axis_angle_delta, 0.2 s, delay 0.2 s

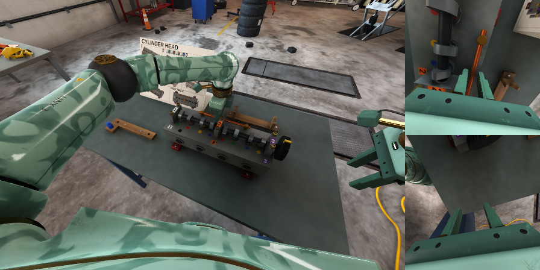R 305 -337 216, 0 0 -100, 94 -34 0, 50. L 536 4 119, 0 0 -100, 97 -26 0, 22. Base. Camera 133 11 531, 59 9 -80, 15 -99 0

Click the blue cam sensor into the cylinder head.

right position: 0.0 0.0 0.0
left position: -0.1 0.7 5.3; rotation: -0.90 -0.02 0.44 0.1
base: 0.0 0.0 0.0
